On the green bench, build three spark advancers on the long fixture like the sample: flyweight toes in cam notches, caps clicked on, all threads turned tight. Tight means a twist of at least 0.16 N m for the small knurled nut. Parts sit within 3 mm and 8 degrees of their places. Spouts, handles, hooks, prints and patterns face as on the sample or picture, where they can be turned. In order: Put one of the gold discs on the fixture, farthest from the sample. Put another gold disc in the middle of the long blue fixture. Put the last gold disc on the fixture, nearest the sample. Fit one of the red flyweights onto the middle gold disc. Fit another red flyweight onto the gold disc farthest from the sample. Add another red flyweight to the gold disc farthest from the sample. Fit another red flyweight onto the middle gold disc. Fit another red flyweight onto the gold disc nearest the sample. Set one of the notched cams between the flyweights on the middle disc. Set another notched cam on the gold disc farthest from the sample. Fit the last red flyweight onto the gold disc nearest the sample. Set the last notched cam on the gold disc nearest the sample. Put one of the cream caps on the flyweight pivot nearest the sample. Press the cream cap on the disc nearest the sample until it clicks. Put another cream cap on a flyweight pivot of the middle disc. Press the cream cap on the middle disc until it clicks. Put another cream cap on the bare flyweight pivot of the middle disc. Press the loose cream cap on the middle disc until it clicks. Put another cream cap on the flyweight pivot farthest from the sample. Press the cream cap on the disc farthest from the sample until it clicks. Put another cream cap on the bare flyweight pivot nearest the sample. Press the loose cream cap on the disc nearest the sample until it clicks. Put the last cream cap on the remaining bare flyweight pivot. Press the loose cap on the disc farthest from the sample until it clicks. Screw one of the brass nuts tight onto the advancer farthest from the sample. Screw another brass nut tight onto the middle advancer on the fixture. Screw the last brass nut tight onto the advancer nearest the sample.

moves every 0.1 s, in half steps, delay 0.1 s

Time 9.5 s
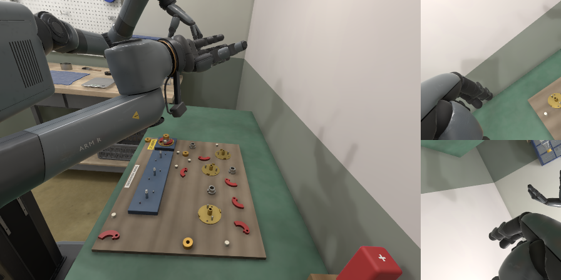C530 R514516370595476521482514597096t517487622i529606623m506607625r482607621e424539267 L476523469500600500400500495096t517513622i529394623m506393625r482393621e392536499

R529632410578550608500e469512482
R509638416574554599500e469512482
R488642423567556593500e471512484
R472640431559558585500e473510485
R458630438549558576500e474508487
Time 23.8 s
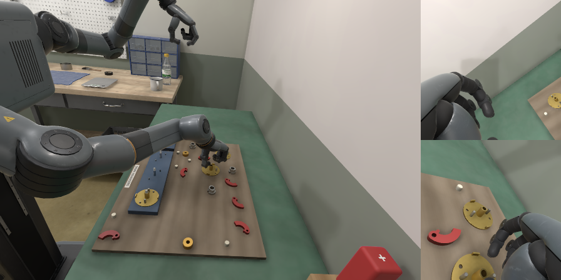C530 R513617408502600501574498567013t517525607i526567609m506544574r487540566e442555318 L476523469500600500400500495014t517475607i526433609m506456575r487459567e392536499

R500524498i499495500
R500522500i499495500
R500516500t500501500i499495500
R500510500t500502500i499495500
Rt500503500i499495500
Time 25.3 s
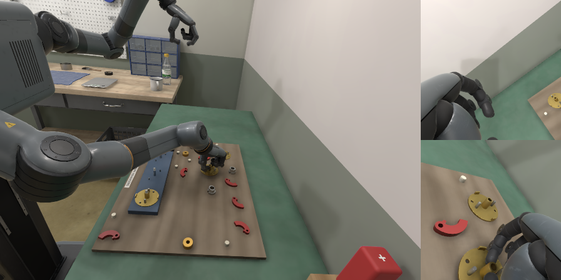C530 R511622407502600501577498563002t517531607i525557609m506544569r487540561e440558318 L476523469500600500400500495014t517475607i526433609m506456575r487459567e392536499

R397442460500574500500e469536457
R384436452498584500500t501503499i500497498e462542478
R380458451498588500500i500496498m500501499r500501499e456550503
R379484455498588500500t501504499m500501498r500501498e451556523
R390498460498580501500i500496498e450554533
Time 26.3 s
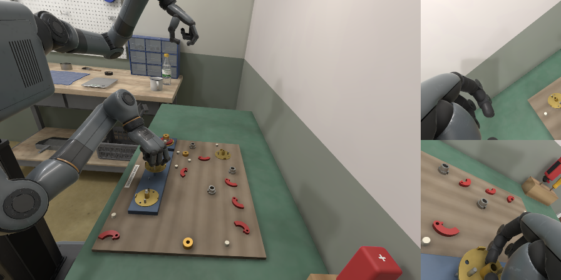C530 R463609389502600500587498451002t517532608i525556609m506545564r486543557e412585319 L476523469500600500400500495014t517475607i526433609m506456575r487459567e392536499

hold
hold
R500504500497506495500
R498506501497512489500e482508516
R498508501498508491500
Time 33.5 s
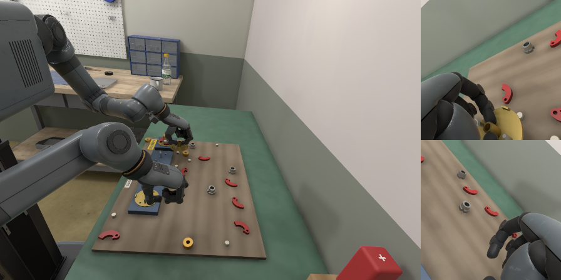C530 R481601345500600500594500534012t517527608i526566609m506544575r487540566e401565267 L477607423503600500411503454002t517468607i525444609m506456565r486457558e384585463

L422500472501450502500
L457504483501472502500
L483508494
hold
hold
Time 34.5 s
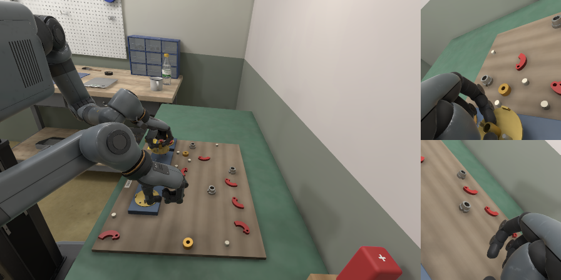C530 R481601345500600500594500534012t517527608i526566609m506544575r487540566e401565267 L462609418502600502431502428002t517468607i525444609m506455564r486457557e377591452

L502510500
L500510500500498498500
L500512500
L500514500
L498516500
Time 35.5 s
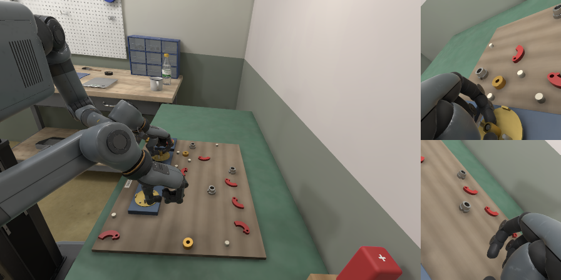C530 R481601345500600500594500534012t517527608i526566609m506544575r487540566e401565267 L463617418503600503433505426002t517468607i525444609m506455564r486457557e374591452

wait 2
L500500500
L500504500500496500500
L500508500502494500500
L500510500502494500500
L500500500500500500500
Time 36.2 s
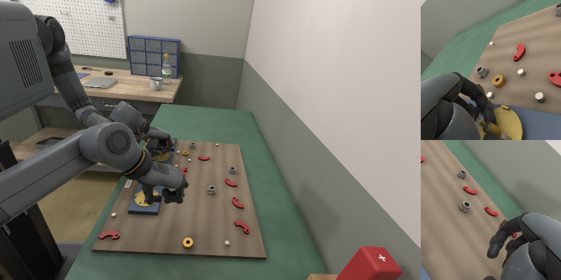C530 R481601345500600500594500534012t517527608i526566609m506544575r487540566e401565267 L463617418504600504435505425002t517468607i525444608m506455564r486457557e374591451

hold
L500500502500500500500
hold
L500500500
hold
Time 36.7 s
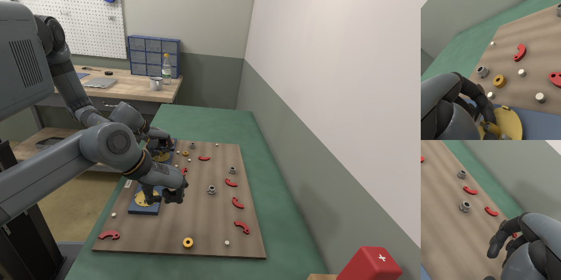C530 R481601345500600500594500534012t517527608i526566609m506544575r487540566e401565267 L463617418504600504435505424002t517468607i525444608m506455564r486457557e374592451

hold
hold
L500498500500498500500
L500496500
hold
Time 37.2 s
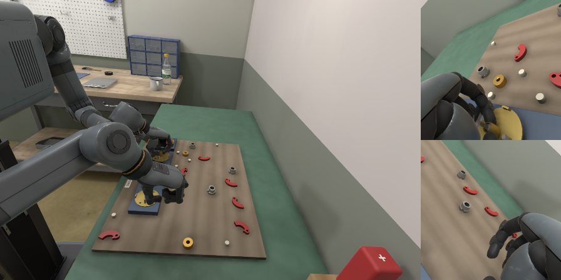C530 R481601345500600500594500534012t517527608i526566609m506544575r487540566e401565267 L463617418504600504436505424002t517468607i525444609m506455564r486457557e374592450

hold
hold
L500500500500494500500
L498500500500484500500
L498500500500484500500
L500500500500490500500
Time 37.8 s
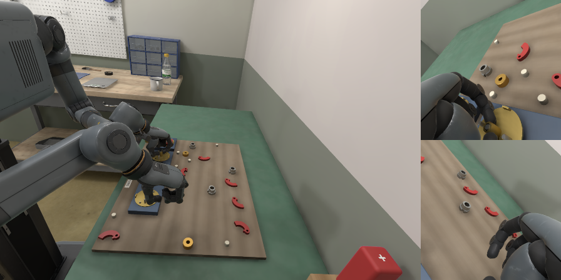C530 R481601345500600500594500534012t517527608i526566609m506544575r487540566e401565267 L463617418503600504440505420002t517468607i525444609m506455564r486457557e375592448

L500504500
L500506500500498500500
L500508500
L500508500
L498506500
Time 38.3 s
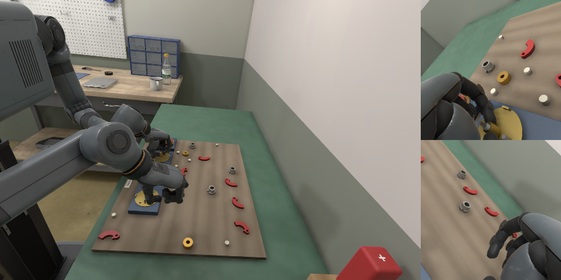C530 R481601345500600500594500534012t517527608i526566609m506544575r487540566e401565267 L463618418503600504444505417002t517468607i525444609m506455564r486457557e375593446

hold
L500502500
hold
Rt500499500i500501500 Lm500500499
R506500500t500497500i500503500 Lt501498499i500502499
R515500500500502500500 Lt500501500i500500501m500500501
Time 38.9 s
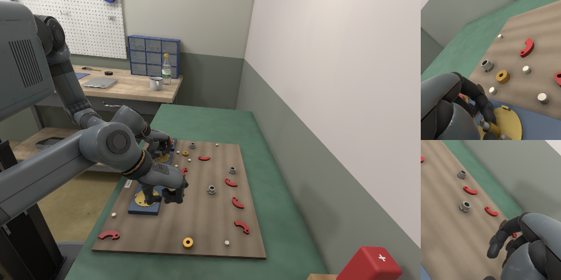C530 R481601345500600500594500534012t517526608i526566609m506544575r487540566e401565267 L463619418503600504444505417002t517468607i525444608m506455564r486457557e375593446

R539500502500506500500 Li500499500m500500501
R572500502500510498500 Lt500502500i500498500
R605510502500514498500 L500496500t500502500i500498499
R625528503500516498500 L500486502t500504501i500497500
R631548502500518498500 L501472502t501504500i501493500m500501504r500502504
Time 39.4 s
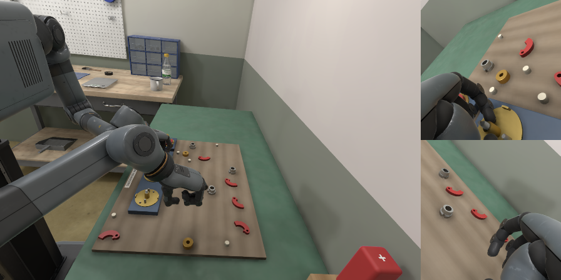C530 R497602345501600500596499527016t517524608i526569609m506544575r487540566e410567274 L462619418503600504444505417006t517471607i525441609m506455564r486457557e375593446

R633564503501518496500 L502460500500502500500t501502500m500501507r500502506
R625564503501516496500 L506446508500514500500m500501507r500502507e502502492
R609554503499514496500 L514430520498532501500i500498500m500500506r500501505
R578538501499512496500 L521438532498552501500m500500504r500500504
R541524502 L530464545498570501500
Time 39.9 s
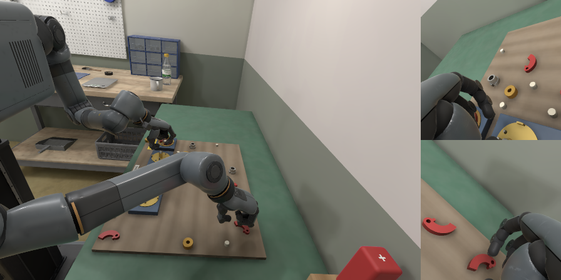C530 R531617345501600500599499512016t517524608i526569609m506544575r487540566e428567295 L464606420503600503434504425012t517474607i526434609m506457572r487460564e376592447

R516512500 L533484550499580504500
R504504499500502498500 L533494550499584504500
L535498548498584501500
L534500546498578501500
L528500538498562501500
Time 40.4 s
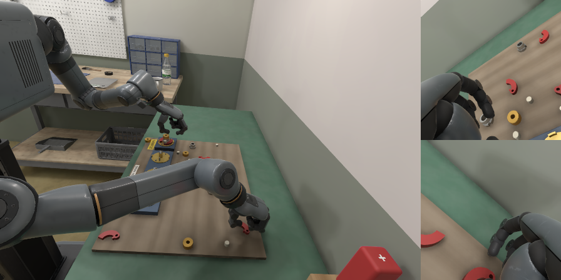C530 R537620345502600500600498509016t517524608i526569609m506544575r487540566e432566301 L473601433501600501401501489012t517474607i526434609m506456574r487459566e373584469

L520500526498542501500
L509500513500522500500
L503500505500508500500
hold
hold
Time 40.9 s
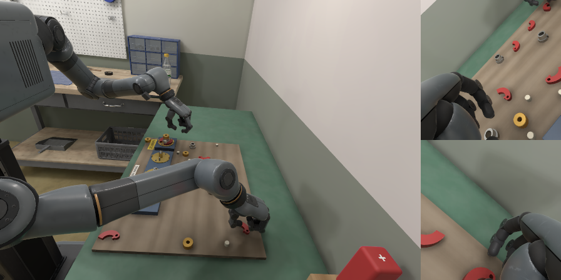C530 R537621345503600500600497509016t517524608i526569609m506544575r487540566e431566300 L478600438500600500403500525012t517474607i526434609m506456574r487459566e375577478

Ri500499500
R502508500t500505500i499495500
R502518500
R500520500i499495500
R500518502i499495500
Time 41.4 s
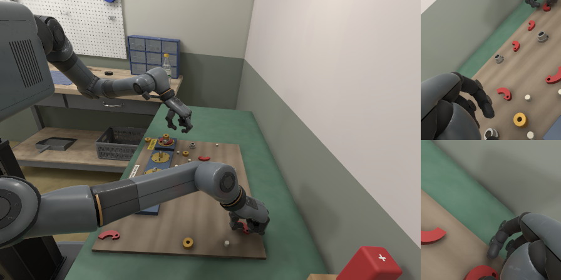C530 R537623345502600500600498509010t517528608i526565609m506544575r487540566e432566301 L478600438500600500403500524012t517474607i526434609m506456574r487459566e375577478

R500514500t500501500i499495500
R500508500t500502500i499495500
Rt500503500i499494500
Rt500503500i499494500
Rt500499500i500499499
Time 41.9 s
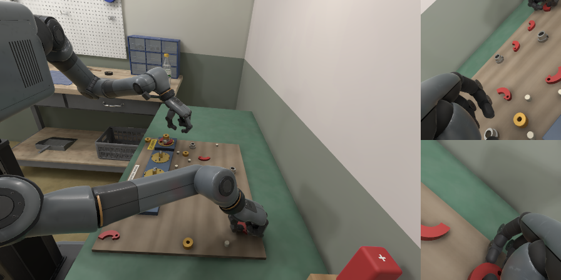C530 R537625345503600500600497509004t517530608i525557610m506544575r487540566e431567302 L478600438500600500403500524012t517474607i526434609m506456574r487459566e375577478

Rt501502499i500498498m500500499r500500499
Rt501504498i500497497m500500497r500500497
hold
R500500500t501505499i500495498m500500497r500500497
R500492500m500500497r500500497
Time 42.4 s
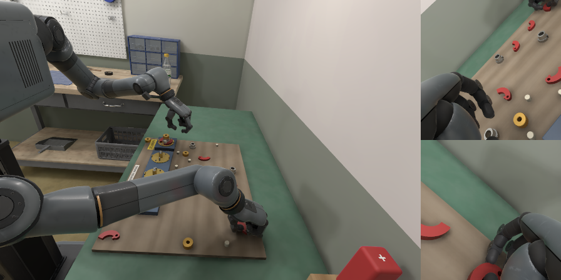C530 R537626345502600500600497509003t517531607i525557609m506544572r487540564e431567302 L478600438500600500403500524012t517474607i526434609m506456574r487459566e375577478

R500480502500498500500m500500497r500500497e503490488
R487466509500494500500m500500497r500500497
R468454521500486500500
R438440540500474500500m500500497r500501497
R412434556500462500500
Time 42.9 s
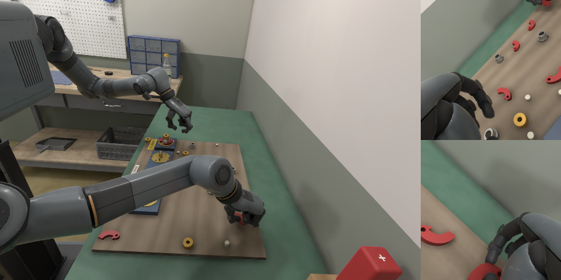C530 R532617349503600500599497517003t517531608i525556609m506544568r487540559e430566298 L478601438500600500403500524012t517474607i526434609m506456574r487459566e375577478

R397458565500454500500m500500497
R392486570500452502500r500501499e472504462
R389500573501452502500e479502470
R389502573501450502500m500501499r500501499
R389502573500450502500
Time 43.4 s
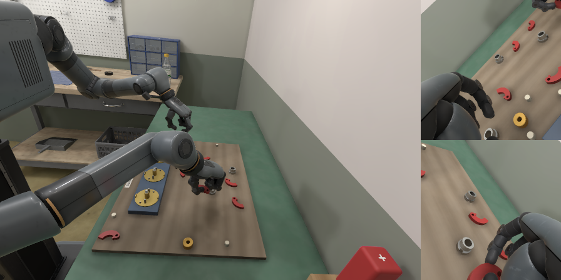C530 R504610367503600501582497557003t517531608i525556609m506544564r487542557e423567287 L478601438500600500403500524012t517474607i526434609m506456574r487459566e375577478

R389500571500452502500
R387500573501450502500
R389500573501450502500
R394500570501454502500
R404502562501458502500
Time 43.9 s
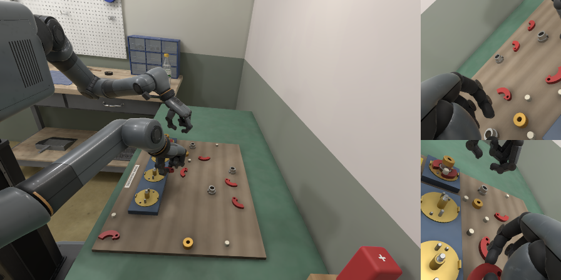C530 R474610387501600502549497587003t517531608i525556609m506545564r486543556e420568285 L478600438500600500403500524012t517474607i526434609m506456574r487459566e375577478

R428514548500468500500
R455524530500480500500
R480524514501490502500
R493518504
R500510500
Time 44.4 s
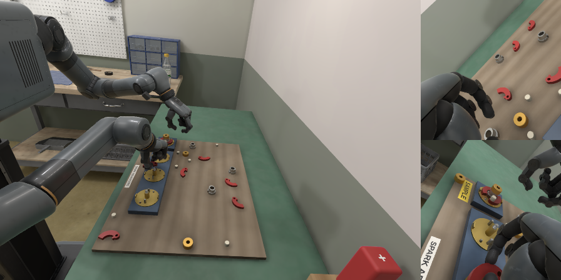C530 R460615397500600503529497596003t517531608i525556609m506545564r486543556e421570289 L478600438500600500403500524012t517474607i526434609m506456574r487459566e375577478

hold
hold
hold
R500500500499500498500
R500502500497496497500
R500506500497496497500
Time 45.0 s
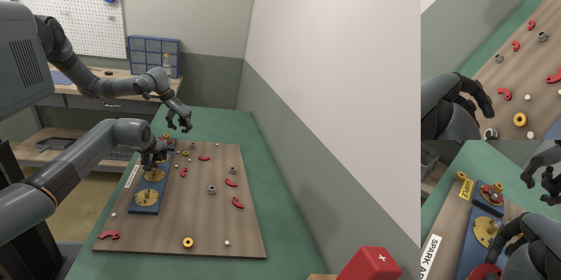C530 R460616397501600502529498596003t517531608i525556609m506545564r486543556e421570289 L478601438500600500403500524012t517474607i526434609m506456574r487459566e375577478

R500506500
R500508500
R500508500
R500508500
R500508500
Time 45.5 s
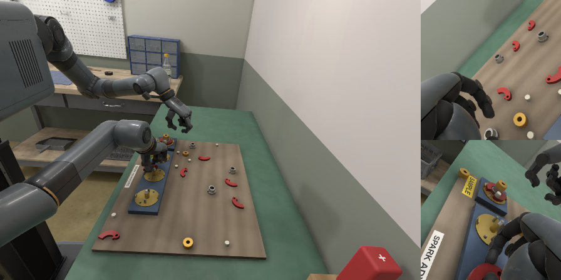C530 R460618397502600501527498596003t517531608i525556609m506545564r486543556e421570289 L478601438500600500403500524012t517474607i526434609m506456574r487459566e375577478

hold
hold
hold
Rt500502499i500497499
Rt500499500i500499500
Ri500501500
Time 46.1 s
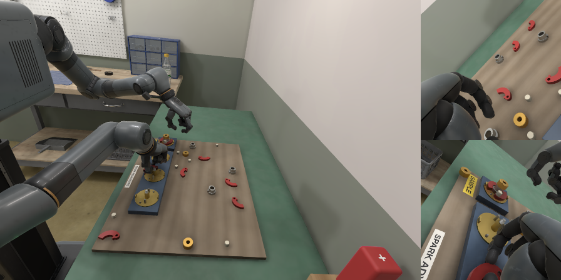C530 R460618397502600501527498596003t517531608i525556610m506545564r486543556e421571290 L478601438500600500403500524012t517474607i526434609m506456574r487459566e375577478

Rt500498500i500502500
Rt500498500i500503500
R500496500t500497500i500503500
R500490500
R496486499499504498500
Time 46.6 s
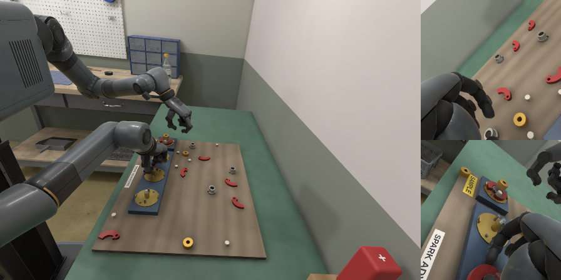C530 R460618397502600501527498596008t517528608i525559610m506545564r486543556e421571290 L478601438500600500403500524012t517474607i526434609m506456574r487459566e375577478

R481490493495528495500t500501500i500503499m500499504r500499504
R464498487490552489500t500503500m500500506r500498506
R453502482488570483500m500500506r500498507
R452504484488572483500m500500506r500499505
R467512492493546488500t500501500m500499505r500500504
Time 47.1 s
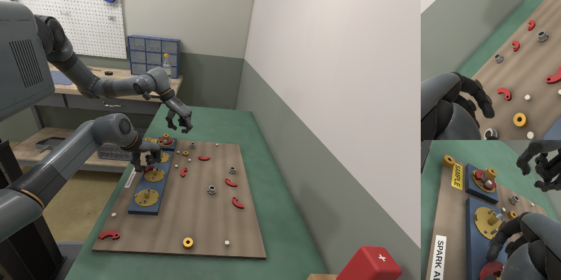C530 R454617394508599493558501581009t517529608i525563609m506545569r487541562e411579292 L478601438500600500403500524012t517474607i526434609m506456574r487459566e375577478

R488522499497518495500m500499504
R500518498m500500502
R505508497r500500501
R514500493
R520496493
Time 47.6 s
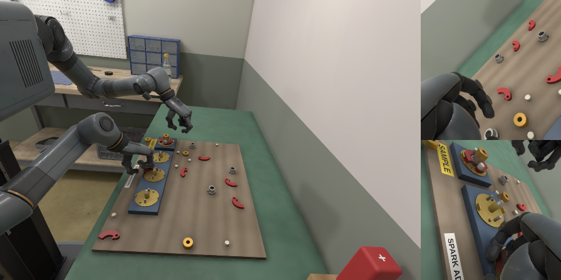C530 R451620393511599488574500567007t517529608i525563609m506544575r487540566e404584295 L478601438500600500403500524012t517474607i526434609m506456574r487459566e375577478

R516498496
hold
hold
R493500504
R481502510i500503502
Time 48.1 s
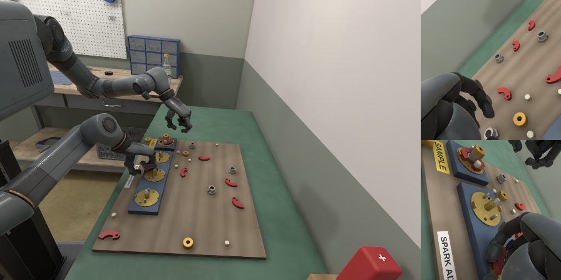C530 R453620392511599488574500568006t517530608i525561608m506544575r487540567e405583295 L478600438500600500403500524012t517474607i526434609m506456574r487459566e374577478

R483502508i500502501
R495500503i500500501
R512498495i500499500
R523496489i500499499e515490491
R518496492
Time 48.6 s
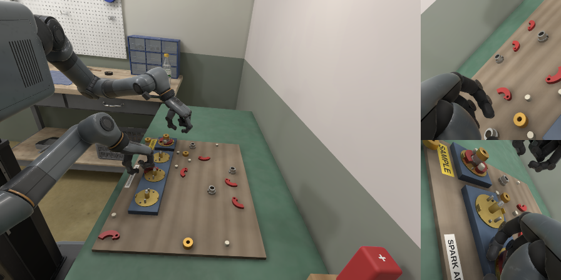C530 R451620393511599488574500567007t517530608i525563610m506544575r487540567e404584296 L478600438500600500403500524012t517474607i526434609m506456574r487459566e375577478

R509498496
hold
hold
R498492500t500497500i500504501
R499482498t500494500i501506500
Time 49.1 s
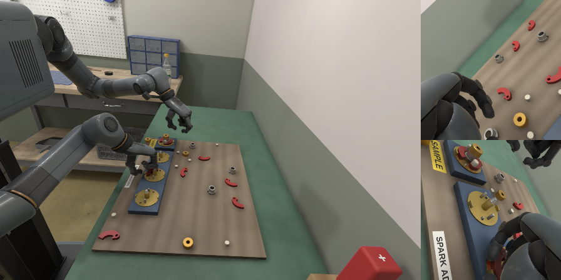C530 R454619392511599488574500567007t517530608i525562609m506544575r487540567e406583295 L478601438500600500403500524012t517474607i526434609m506456574r487459566e375577478

R500468484500498500500t500495500
R499460465502496500500i500503500
R496468433505494503500
R495482404507492506500
R493492387509492506500
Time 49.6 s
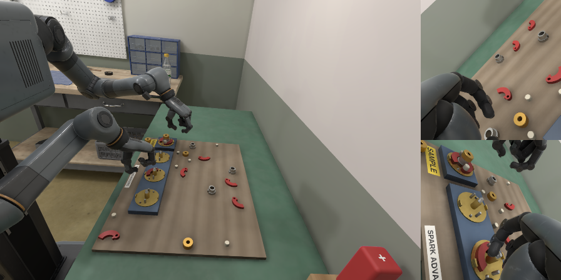C530 R453612384511599490572499569015t517524608i526568609m506544575r487540567e404580286 L478601439500600499403500524012t517474607i526434609m506456574r487459566e375577478

R492500383509490506500
R492514385506490508500e442402393
R494526385506490508500
R495536389507490506500
R495540398505492505500
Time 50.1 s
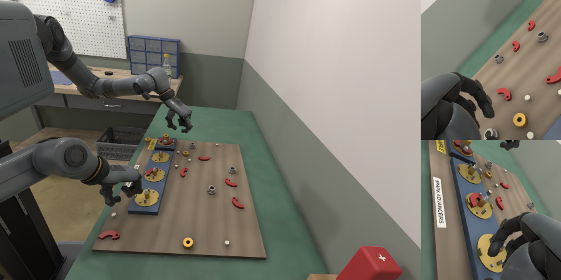C530 R451613352505600498565498576015t517524608i526569609m506544575r487540567e388557257 L478600438500600500403500524012t517474607i526434609m506456574r487459566e375577478

R497532423503494505500
R500520452503496503500
R501508478
R500502494
hold
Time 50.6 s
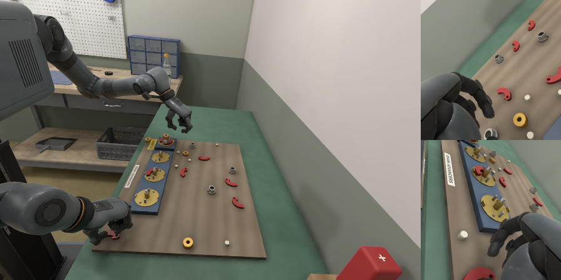C530 R450620335502600503562497579015t517524608i526569609m506544575r487540567e382539250 L478601438500600500403500524012t517474607i526434609m506456574r487459566e374577478

hold
R500510502t500503500i500497500
R501520502500500502500t500505500i499495500
R501522502
R500518500i499495500
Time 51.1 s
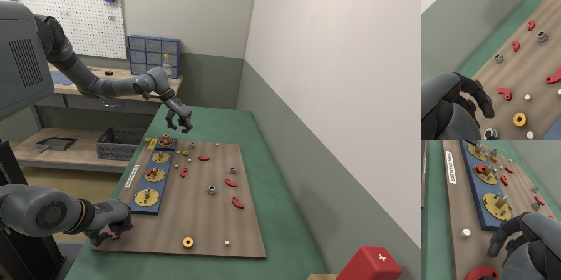C530 R450623335501600502562497579012t517527608i526566609m506544575r487540567e382541250 L478600438500600500403500524012t517474607i526434609m506456574r487459566e374577478

R500512500i499495500
R500508500t500501500i500495500
Rt500502500i500495500
Rt500503500i500495500
Rt500503500i500497500
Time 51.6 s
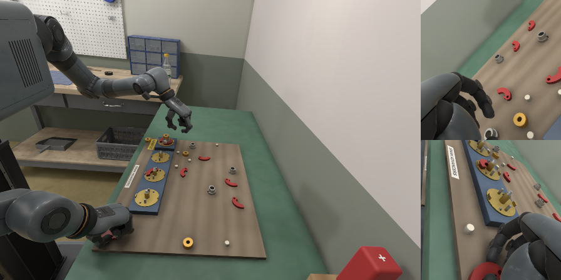C530 R450626335501600502562498579005t517530607i525559609m506544575r487540567e382544251 L478600438500600500403500524012t517474607i526434609m506456574r487459566e374577478

Rt500500499i500499499
Rt501502498i500497497m500500498r500500498
Rt501503498i500496497m500500497r500500497
Rt501505499i500495498m500500497
R500492500m500500497r500500497
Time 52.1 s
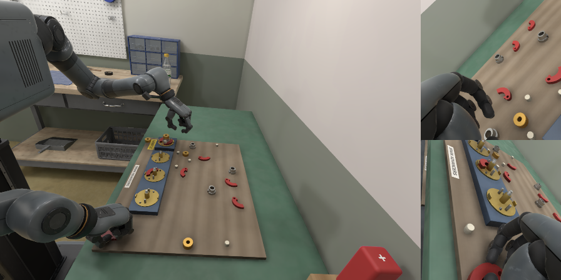C530 R450626335501600502562498579003t517531607i525557608m506544573r487540565e382544251 L478601438500600500403500524012t517474607i526434609m506456574r487459566e374577478

R501480502m500500497r500500497
R506466518500494500500m500500497r500500497
R510454542500488500500
R522442576500478500500m500500497r500500497
R531436607500468500500
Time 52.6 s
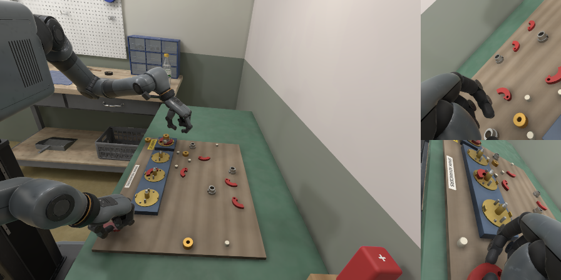C530 R451619339501600502558498581003t517531607i525557609m506544568r487540561e386542251 L478600438500600500403500524012t517474607i526434609m506456574r487459566e375577478

R534458618500464500500
R533488614500464500500m500500497r500501498
R523510588502472500500
R513522555502484500500
R506524524m500501499r500501499
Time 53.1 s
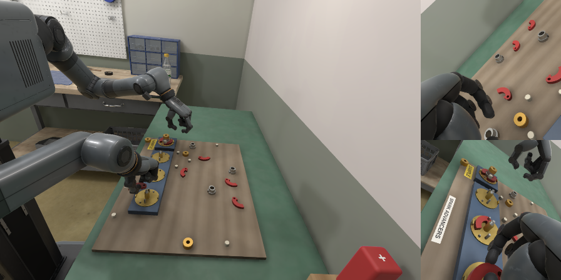C530 R459611367500600502531498595003t517531607i525557609m506544564r487541557e411553264 L478601439500600500403500524012t517474607i526434609m506456574r487459566e374577478

R501518504
R499510498500500500500
hold
hold
hold
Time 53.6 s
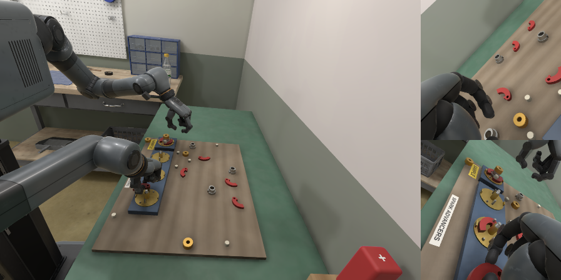C530 R460616370500600502528498596003t517531607i525557609m506545563r486542556e413556268 L478600438500600500403500524012t517474607i526434609m506456574r487459566e374577478

hold
R500502500500496498500
R501504502499494498500
R501506502498496500500
R500506502 L500500500
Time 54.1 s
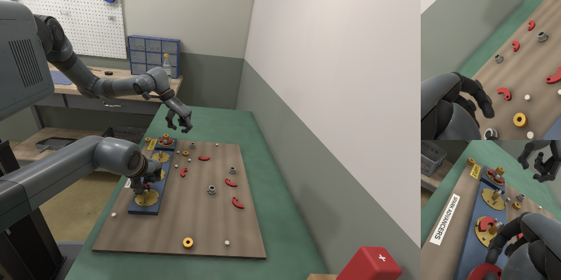C530 R460616371501600502526498597003t517531607i525557609m506545563r486542556e414556268 L478600438500600500403500524012t517474607i526434609m506456574r487459566e375577478

R500506500
R500508500
R498508500
R498506500
R500504500
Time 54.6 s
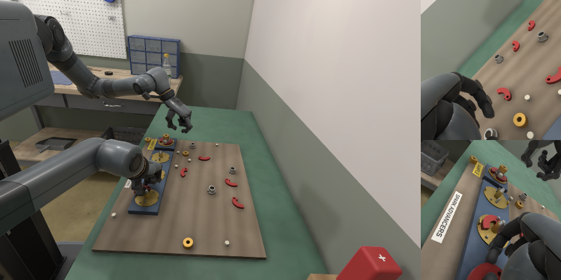C530 R460618371501600502525498597003t517531607i525557609m506545563r486542556e414557268 L478600438500600500403500524012t517474607i526434609m506456574r487459566e375577478

hold
hold
hold
Rt500502499i500498499
Rt500499500i500499500
Ri500501500
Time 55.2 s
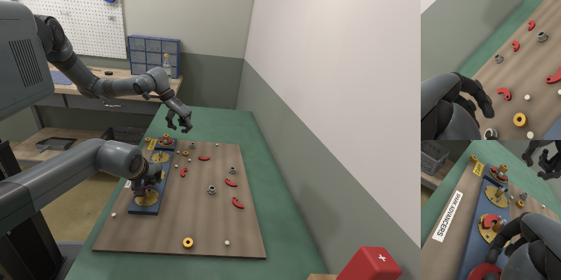C530 R460619371501600502525498597004t517531607i525557609m506545563r486542556e414557268 L478600438500600500403500524012t517474607i526434609m506456574r487459566e374577478

Rt500498500i500502500
Rt500498500i500503500
R500496500t500497500i500503500
R500490500
R497484497499504498500
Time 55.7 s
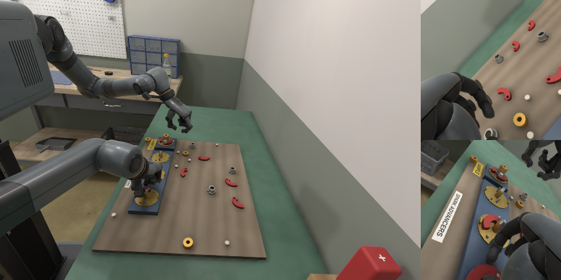C530 R460618371501600502525498597009t517527607i525560609m506545563r486542556e414557268 L478600438500600500403500524012t517474607i526434609m506456574r487459566e374577478

R482490491494528492500t500501500i500502500m500499504r500499503
R464498487491554487500t500503500m500500506r500498506
R454500484488570483500m500500506r500498507
R454502484488574481500m500500506r500499506
R469510490493552486500m500500505r500500504
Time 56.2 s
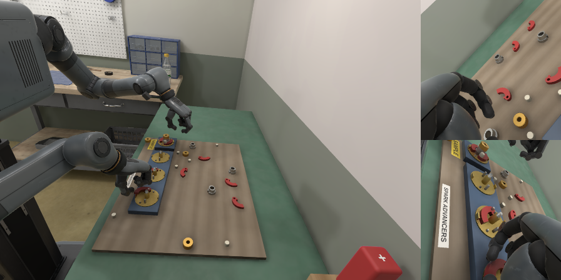C530 R453617367509599492562501578008t517529607i525562610m506545569r487540563e401566268 L478600438500600500403500524012t517474607i526434609m506456574r487459566e375577478

R488520499m500499504r500500503
R500520500
R507510496
R514502493m500500501
R520496493
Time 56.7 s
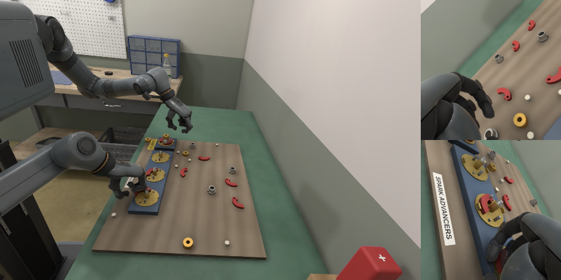C530 R452620366511599488574500568007t518530607i525562610m506544574r487540566e393574272 L478601438500600500403500524012t517474607i526434609m506456574r487459566e375577478

R516496496i500500499
hold
hold
hold
R500490500t500498500i500503500
